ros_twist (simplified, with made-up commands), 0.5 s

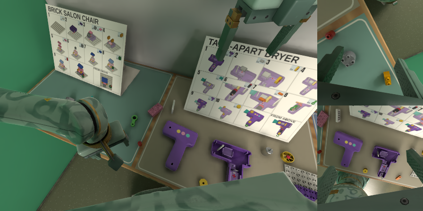R 388 -243 352, 0 0 -100, 0 -100 0, 110. L 302 113 94, 1 1 -100, -32 95 0, 82. Base. Head -9 57. Camera 155 -14 547, 53 -8 -84, -15 -99 0

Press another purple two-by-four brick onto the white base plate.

right_twist: {linear: {x: 0.000, y: 0.001, z: 0.000}, angular: {x: 0.00, y: 0.00, z: 0.00}}
right_gripper: {position: 0.110}
left_twist: {linear: {x: 0.000, y: 0.000, z: 0.000}, angular: {x: 0.00, y: 0.00, z: 0.00}}
left_gripper: {position: 0.082}
cmd_vel: {linear: {x: 0.089, y: 0.122}, angular: {z: 0.317}}
head: {pan: 0.00, tilt: 0.00}
